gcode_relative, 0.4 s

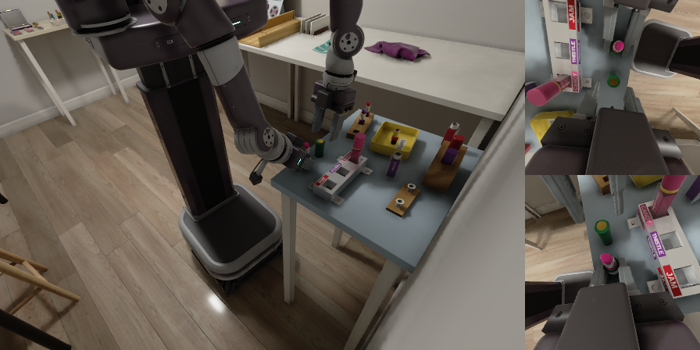R 391 82 20, -3 70 -71, 100 3 -1, 24. L 385 163 72, 0 -18 -98, -100 -4 1, 46. Base. Camera 761 -324 490, -59 43 -68, 63 77 -7

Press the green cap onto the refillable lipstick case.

T1 G91 G1 X0.0 Y0.0 Z0.0 A0.0 B0.0 C0.0 S0.3
T2 G91 G1 X0.1 Y-5.5 Z-9.8 A0.4 B-0.2 C0.0 S43.4
